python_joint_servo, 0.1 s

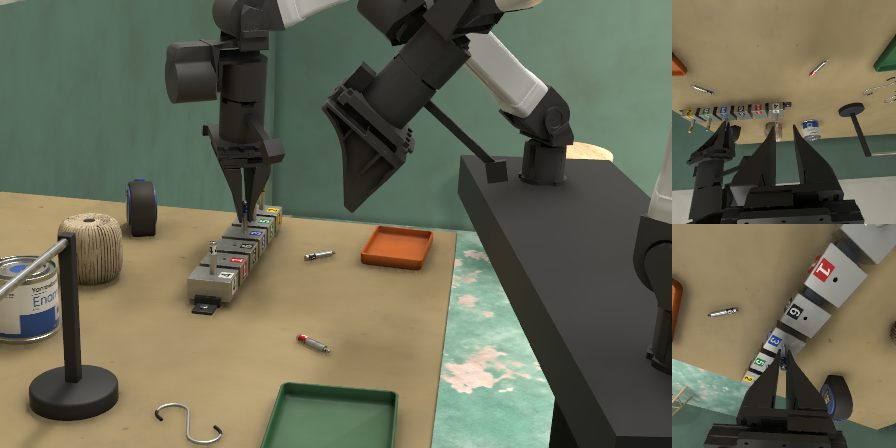R joints 23 50 59 73 100 98, 489 -99 58, 4 -17 -99, 96 27 0, 9. L joints 40 -2 120 28 109 26, 359 98 144, 62 -9 -78, 14 99 0, 24. Camera 419 1121 461, -4 -95 -32, -100 2 4
right.servo_j([0.409, 0.875, 1.024, 1.269, 1.741, 1.710])
right.gripper.move(0.009)
left.servo_j([0.701, -0.043, 2.091, 0.488, 1.909, 0.451])
left.gripper.move(0.024)

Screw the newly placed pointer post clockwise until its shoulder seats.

right.servo_j([0.409, 0.875, 1.024, 1.277, 1.743, 1.727])
right.gripper.move(0.022)
